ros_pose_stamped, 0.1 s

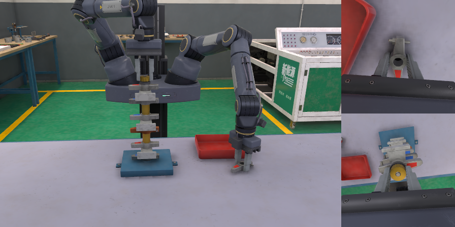R 571 -27 330, 0 0 -100, -3 -100 0, 30. L 614 313 14, 0 0 -100, 89 45 0, 33. Base. Camera 1557 -2 548, -94 6 -33, 6 100 0
right_pose: {position: {x: 0.5705, y: -0.0274, z: 0.3301}, orientation: {x: -1.000, y: 0.016, z: -0.001, w: 0.000}}
right_gripper: {position: 0.0303}
left_pose: {position: {x: 0.6144, y: 0.3130, z: 0.0140}, orientation: {x: 0.522, y: 0.853, z: 0.001, w: 0.001}}
left_gripper: {position: 0.0334}
base: {forward: 0.0000, left: 0.0000, turn_left: 0.000}

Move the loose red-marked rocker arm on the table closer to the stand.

right_pose: {position: {x: 0.5696, y: -0.0276, z: 0.3302}, orientation: {x: -0.978, y: 0.208, z: 0.000, w: 0.000}}
right_gripper: {position: 0.0423}
left_pose: {position: {x: 0.6143, y: 0.3128, z: 0.0141}, orientation: {x: 0.523, y: 0.852, z: -0.002, w: -0.001}}
left_gripper: {position: 0.0000}
